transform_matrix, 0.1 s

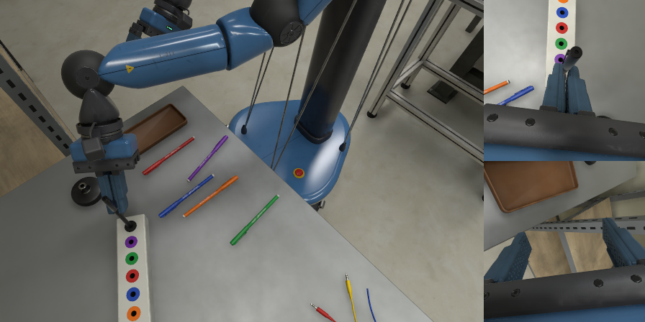R 506 -69 107, 72 25 -64, 67 -4 74, 94. L 700 214 117, 32 55 -77, 87 -50 0, 7. Camera 644 517 651, -29 -40 -87, -82 58 0
right matrix: -0.163 0.670 0.724 0.506 0.967 -0.036 0.251 -0.069 0.195 0.742 -0.642 0.107; gripper: 0.094
left matrix: 0.382 0.867 0.319 0.700 0.670 -0.497 0.551 0.214 0.636 0.003 -0.771 0.117; gripper: 0.007

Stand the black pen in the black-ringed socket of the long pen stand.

left matrix: 0.381 0.868 0.319 0.699 0.672 -0.497 0.550 0.214 0.636 0.005 -0.772 0.113; gripper: 0.005
